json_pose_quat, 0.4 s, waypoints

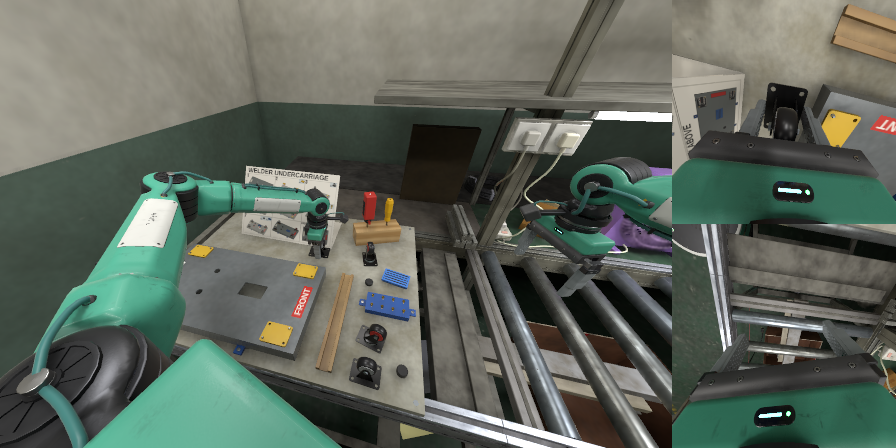R 638 -182 265, 0 -1 -100, 82 58 0, 110. L 616 402 62, 2 0 -100, -93 -36 -1, 53. Base. Camera 117 32 638, 69 41 -59, 51 -86 0
{"right": {"position": [0.638, -0.182, 0.265], "rotation": [0.002, 0.460, 0.888, -0.003], "gripper": 0.110}, "left": {"position": [0.616, 0.402, 0.062], "rotation": [0.003, -0.823, 0.568, -0.008], "gripper": 0.053}, "base": [0.000, 0.000, 0.000]}

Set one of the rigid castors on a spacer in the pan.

{"right": {"position": [0.639, -0.182, 0.264]}, "left": {"position": [0.540, 0.539, 0.076], "rotation": [0.002, -0.817, 0.576, -0.004], "gripper": 0.042}}
